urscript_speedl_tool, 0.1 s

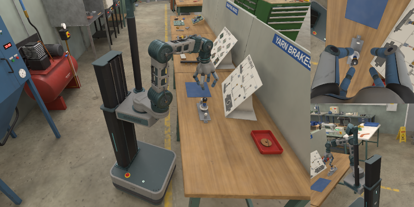R 298 639 1026, 15 99 2, 85 -12 -51, 70, tips 0 -45 157, 45 0 157, 0 44 158, -45 0 158. Base. Camera 827, -3 61 79, 100 4 0

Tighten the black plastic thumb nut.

speedl(in_tool([0.104, -0.025, -0.008, -0.21, 0.23, -0.36]), a=5)
rq_move(143)
set_thumb([0.000, 0.000, 0.000])
set_index([0.000, 0.000, 0.000])
set_middle([0.000, 0.000, 0.000])
set_ring([0.000, 0.000, 0.000])
set_base([0.000, 0.000, 0.00])
